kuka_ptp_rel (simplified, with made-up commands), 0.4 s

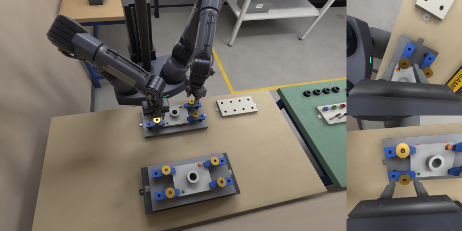R joints -8 26 27 106 -31 66 -122, 388 -62 127, 0 0 -100, 12 99 0, 50. L joints -49 11 -30 120 -16 59 129, 338 144 126, 0 0 -100, 98 19 0, 50. Torso joints 513. Base. Camera 769 -155 833, -45 21 -87, 34 94 6

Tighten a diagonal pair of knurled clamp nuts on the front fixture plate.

R: PTP_REL {A1 -0.03, A2 1.44, A3 -0.63, A4 1.22, A5 -1.25, A6 -2.35, A7 1.09}
L: PTP_REL {A1 1.10, A2 1.51, A3 -0.23, A4 1.55, A5 0.20, A6 -3.22, A7 -0.67}
